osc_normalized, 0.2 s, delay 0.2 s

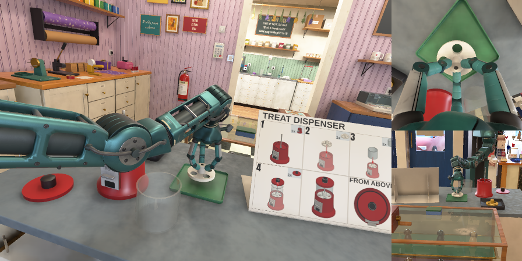R 436 -521 67, 0 0 -100, -98 20 0, 20, tips 0 -20 151, 15 9 150, -15 9 151. Base. Camera -132 -304 410, 89 -28 -35, -26 -96 12

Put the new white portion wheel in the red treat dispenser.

[0.132, 0.197, 0.015, -0.004, -0.004, 0.099, 0.94, 0.000, 0.000, 0.000, 0.006, 0.000, 0.006, -0.006, 0.006, 0.006, 0.000, 0.000, 0.000]
